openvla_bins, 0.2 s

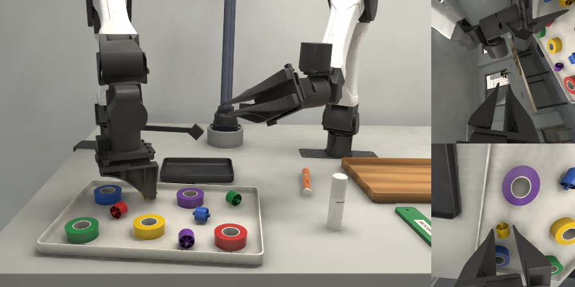R -126 88 775, -3 95 32, 37 31 -88, 38. L 26 -61 703, -78 14 -61, 27 96 -12, 16. Camera 1152, 2 -95 -31

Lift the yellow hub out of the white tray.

129 132 128 127 128 128 129 128 128 128 128 128 128 54
